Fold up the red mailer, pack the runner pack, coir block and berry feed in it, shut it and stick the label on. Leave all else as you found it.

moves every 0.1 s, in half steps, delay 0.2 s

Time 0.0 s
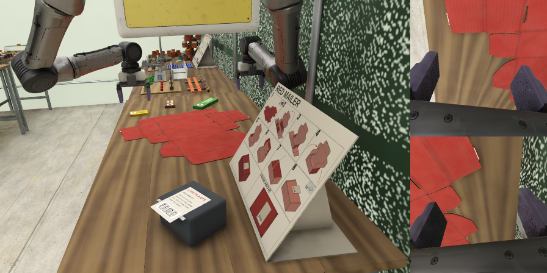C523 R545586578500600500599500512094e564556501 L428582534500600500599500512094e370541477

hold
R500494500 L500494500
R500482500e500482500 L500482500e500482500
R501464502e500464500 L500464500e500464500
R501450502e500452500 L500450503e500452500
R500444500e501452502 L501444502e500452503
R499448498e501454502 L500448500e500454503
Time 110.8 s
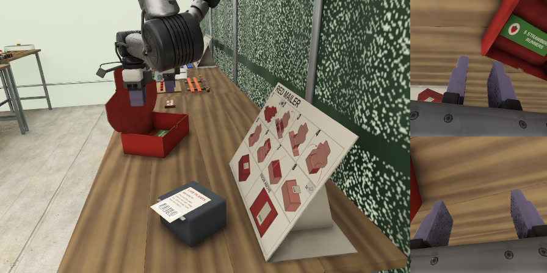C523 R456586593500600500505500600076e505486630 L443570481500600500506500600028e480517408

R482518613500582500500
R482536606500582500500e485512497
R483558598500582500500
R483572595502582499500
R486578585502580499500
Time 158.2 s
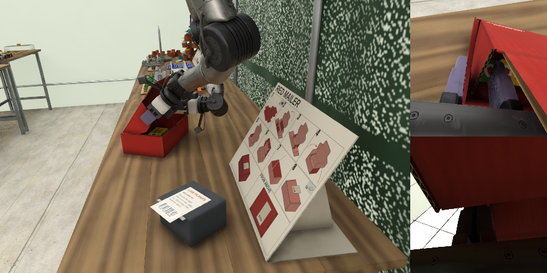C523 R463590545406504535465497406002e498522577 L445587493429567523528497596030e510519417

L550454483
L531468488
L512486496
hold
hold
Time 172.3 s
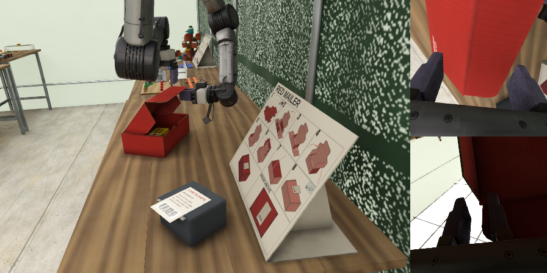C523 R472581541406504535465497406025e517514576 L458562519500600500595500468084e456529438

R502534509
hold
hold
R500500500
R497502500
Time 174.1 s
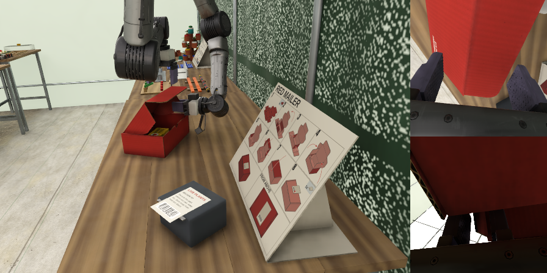C523 R464591545406504534466497406025e509520572 L458562518500600500595500468084e456529438

hold
hold
hold
hold
hold
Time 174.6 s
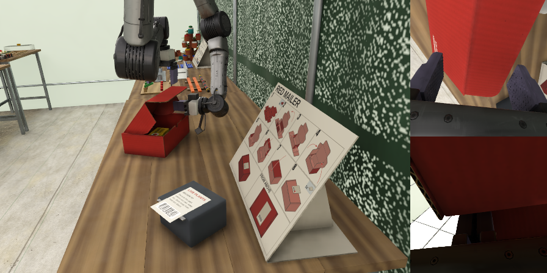C523 R464591545406504534466497406003e509520572 L458562518500600500595500468084e456529438

L493526501500498500500
L490552500
L493562498500498500500
L499552498
L496546501
L490542503
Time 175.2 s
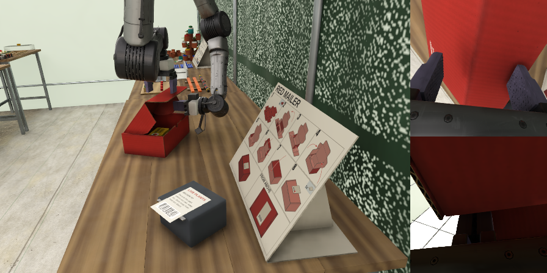C523 R464591545406504534466497406002e509520572 L456570518500600500595500469084e456529437

L481540505
L478534507
L482522506
hold
hold
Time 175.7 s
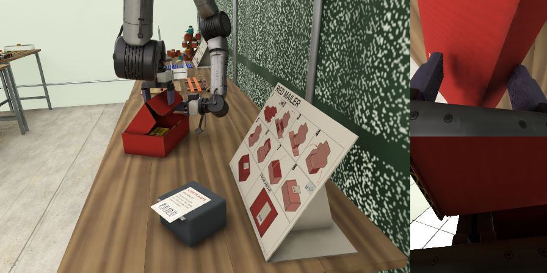C523 R464591545406504534466497406002e509520572 L453581520500600500595500469084e455529438

hold
L502508499500500500510
L503514498
L506518498
L506518498
L504512499
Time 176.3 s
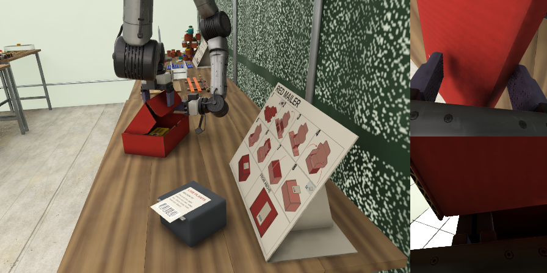C523 R464591545406504534466497406002e509520572 L453582520501600500595499469084e455529438

hold
hold
hold
hold
R500498500500500500523
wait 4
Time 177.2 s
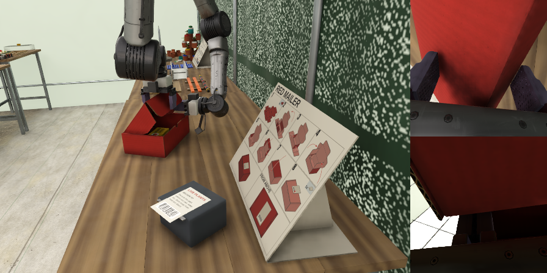C523 R464591545406504534466497406002e509520572 L454585519501600500595499469094e456529438

hold
hold
hold
hold
hold
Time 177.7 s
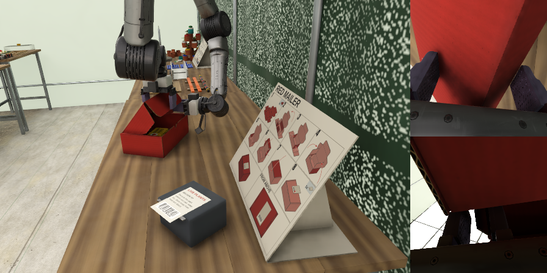C523 R464591546406504534466497406025e509519572 L454585519501600500595499469094e456529438

R516500495
R548498483
R575496472
R583496470
R562496479
R531498491
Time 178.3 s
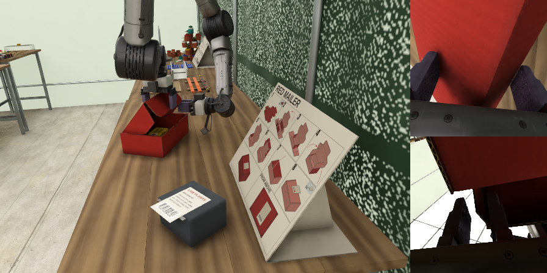C523 R472591542406504534466497406025e512519568 L454585519501600500595499469094e456529438

hold
hold
hold
hold
R507492512 L498510501500500500490
R514482524 L500520503500500500490
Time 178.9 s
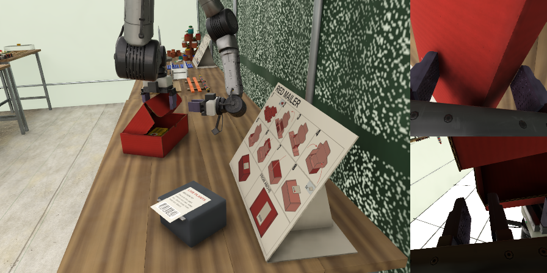C523 R480590540406504534466497406025e515518564 L454585519500600500595500469094e456529438

R520478535 L505526503500500500478
R519478534 L513524500
R519478531 L515524496
R518478529 L516524495500500500500
R515486519 L516526495
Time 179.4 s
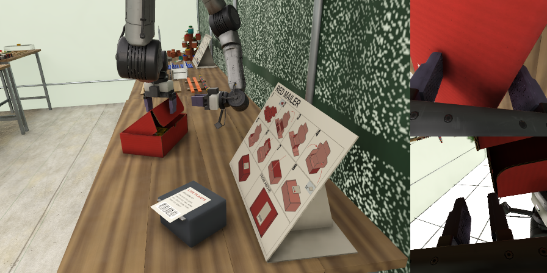C523 R484586546406504534466497406025e518515571 L455590520500600500595500469080e457529439

L513526494
L508518497
R499500498
hold
hold
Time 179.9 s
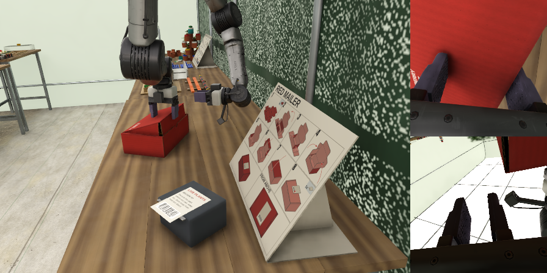C523 R486584549406504534466497406025e520512575 L457594519499600501595501469074e459529439

L504504499499500498517
L507506499
L510510500
L508514501
L503518500499502498500
L503522500
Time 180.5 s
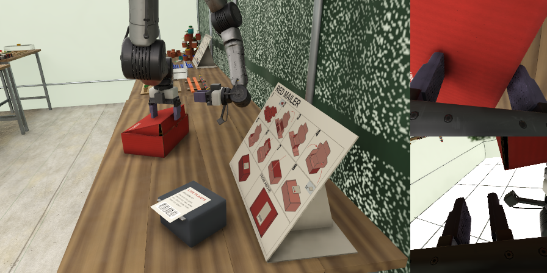C523 R486584549406504534466497406025e520512575 L458596519499600500595501469086e459529439

L503520500
L501516502
L501514502
L501514502
hold
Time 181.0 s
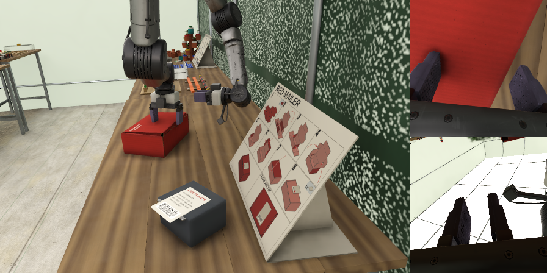C523 R486584549406504534466497406025e520512575 L459600518499600500595500468090e460529440

hold
hold
L500474500
L500444500
L498428501e488500484
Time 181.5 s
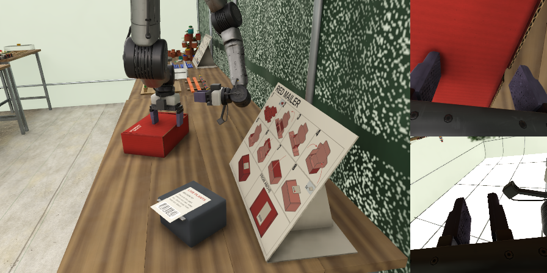C523 R486584549406504534466497406025e520512575 L459601518499600500595501468090e460529441

L500432500e487500487
L500456500
hold
hold
hold
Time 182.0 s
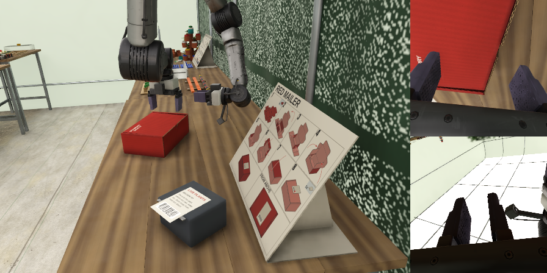C523 R486584549406504534466497406025e520512576 L459587518500600500595500468090e458530438

hold
B499504505
B499511515
L500500497 B498519526
B497527537
B497535547
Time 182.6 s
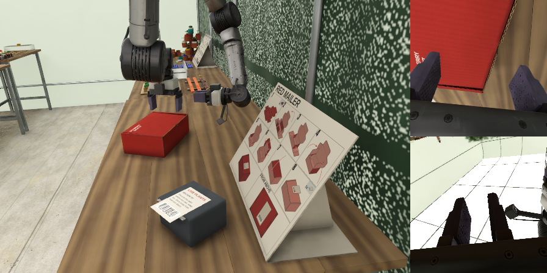C523 R485584547405504532468497405025e519512575 L459587516500600500596500470090e460530436

B498543556
B499550563
B501555570
R502500499 B505560576
B508563581
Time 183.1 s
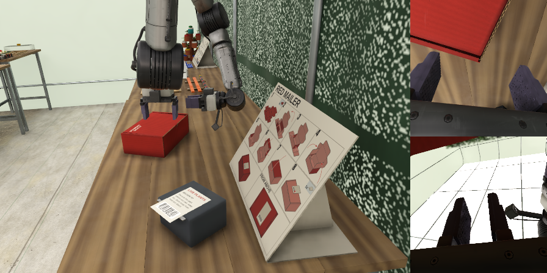C523 R478584529401504516484497401025e506512561 L457587494500600500599500486090e472530414

B512566583
B516566584
B520564584
B523561582
B526557579
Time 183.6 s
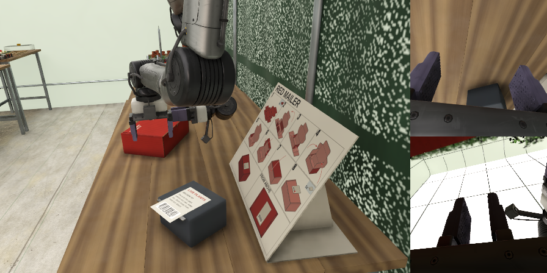C523 R465584488401504484516497401025e484512532 L456587448500600500598500518090e493530381

B527552574
B527545568
B526538561
B524531552
B520525543
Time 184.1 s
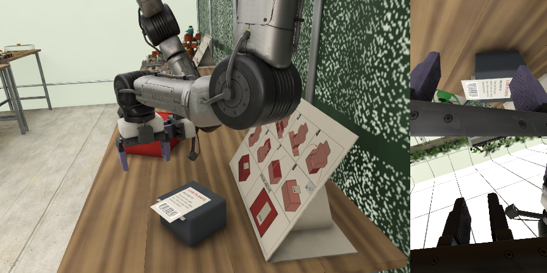C523 R456584450409504458541497409025e463512496 L458587409500600500590500544090e513530353

B515518533
B511512522
B506505511
hold
hold
